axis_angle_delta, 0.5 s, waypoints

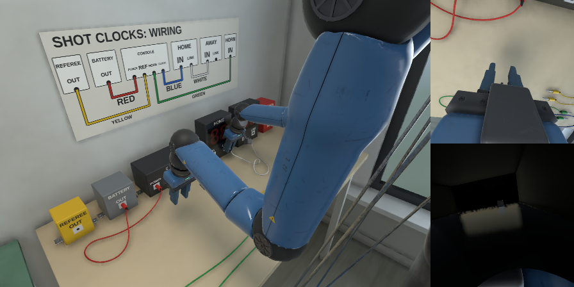R 670 -244 48, 37 0 -93, 0 -100 0, 15. L 503 169 117, 26 0 -97, 0 -100 0, 31. Base. Camera -5 495 640, 63 -61 -49, -70 -71 -3

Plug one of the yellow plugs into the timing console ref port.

right position: 0.1 0.0 0.1; rotation: 0.48 -0.88 0.00 0.5; gripper: 3.1
left position: 0.0 0.0 0.0
base: 0.0 0.0 0.0
